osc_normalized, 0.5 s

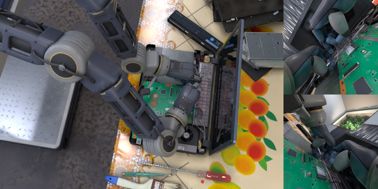R 865 -129 49, 28 62 -73, 29 67 68, 0, tips 17 37 67, 15 40 104, 5 37 62, -8 34 56. L 872 -97 19, 53 2 -85, -85 -2 -53, 0, tips 14 -34 89, 16 -44 93, 6 -37 56, -9 -35 49. Camera 790 -483 936, -8 33 -94, 99 16 -2

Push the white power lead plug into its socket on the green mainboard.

[0.010, 0.074, -0.068, 0.000, 0.000, 0.000, 1.00, 0.000, 0.000, 0.000, 0.000, 0.000, 0.000, 0.000, 0.000, 0.000, 0.000, 0.000, 0.000, 0.006, -0.006, -0.004, 0.000, 0.000, 0.000, 1.00, -0.001, 0.004, 0.002, -0.004, -0.004, 0.003, 0.000, -0.007, -0.011, 0.000, -0.007, -0.007]
